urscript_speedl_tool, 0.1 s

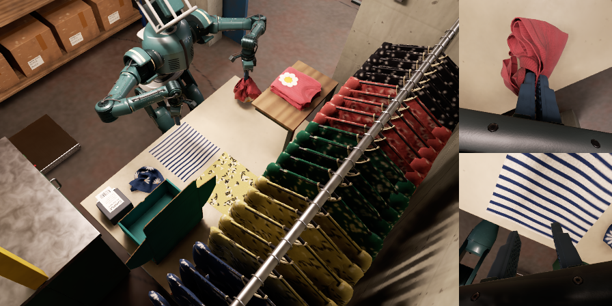R -213 1318 1035, 1 100 -1, -1 -1 -100, 40. L 124 1289 1305, 0 100 -10, -10 10 99, 4. Base. Camera 1501, 2 84 54, 100 -3 0

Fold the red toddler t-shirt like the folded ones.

speedl(in_tool([-0.016, 0.005, -0.001, 0.00, 0.00, 0.16]), a=5) # right
rq_move(163) # right
speedl(in_tool([0.000, -0.012, 0.001, 0.02, -0.02, 0.70]), a=5) # left
rq_move(240) # left
set_base([0.000, 0.000, 0.00])
